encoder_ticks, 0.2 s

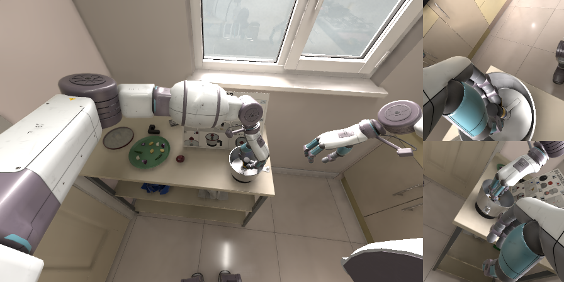R joints 43 94 -54 113 123 -50 -73, 443 -458 986, 1 0 -100, 27 96 0, 33, tips 22 31 153, 34 84 154, 9 85 154. L joints 91 11 -102 97 95 -62 -48, 490 -188 926, 17 19 -97, 62 74 25, 22, tips 21 -36 153, 34 -78 155, 9 -79 154. Torso joints 548. Base. Camera 131 -5 1522, 63 -5 -78, -7 -100 0
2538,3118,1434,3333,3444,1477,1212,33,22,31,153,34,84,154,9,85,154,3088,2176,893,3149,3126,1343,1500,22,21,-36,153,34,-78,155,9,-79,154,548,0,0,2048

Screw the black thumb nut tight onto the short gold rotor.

2538,3117,1434,3332,3445,1477,1211,33,22,31,153,34,84,154,9,85,154,3053,2145,933,3105,3158,1209,1212,7,21,-50,149,32,-72,153,9,-74,152,548,0,0,2048
